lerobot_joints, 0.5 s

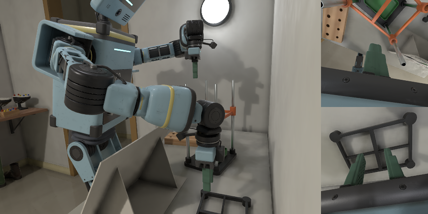R joints 77 47 -86 82 -105 74 -136, 500 -324 839, 0 0 -100, 14 99 0, 36. L joints 108 24 -82 99 -82 99 -103, 436 74 1131, 0 -1 -100, 2 -100 1, 0. Torso joints 500. Base. Camera 517 -867 1176, -26 95 -19, 97 25 -6
{"right_j1.pos": 77.0, "right_j2.pos": 46.9, "right_j3.pos": -85.6, "right_j4.pos": 81.7, "right_j5.pos": -105.0, "right_j6.pos": 73.9, "right_j7.pos": -135.7, "right_grip.pos": 32, "left_j1.pos": 108.5, "left_j2.pos": 24.1, "left_j3.pos": -81.8, "left_j4.pos": 98.7, "left_j5.pos": -81.9, "left_j6.pos": 99.3, "left_j7.pos": -103.3, "left_grip.pos": 0, "t1.pos": 499.8, "forward.pos": 0.0, "left.pos": 0.0, "turn_left.pos": 0.0}

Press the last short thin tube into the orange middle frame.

{"right_j1.pos": 76.8, "right_j2.pos": 46.7, "right_j3.pos": -85.8, "right_j4.pos": 81.4, "right_j5.pos": -104.9, "right_j6.pos": 73.8, "right_j7.pos": -135.8, "right_grip.pos": 32, "left_j1.pos": 108.5, "left_j2.pos": 13.4, "left_j3.pos": -83.1, "left_j4.pos": 97.8, "left_j5.pos": -81.8, "left_j6.pos": 96.7, "left_j7.pos": -93.7, "left_grip.pos": 0, "t1.pos": 500.6, "forward.pos": -0.1, "left.pos": 0.0, "turn_left.pos": 0.0}
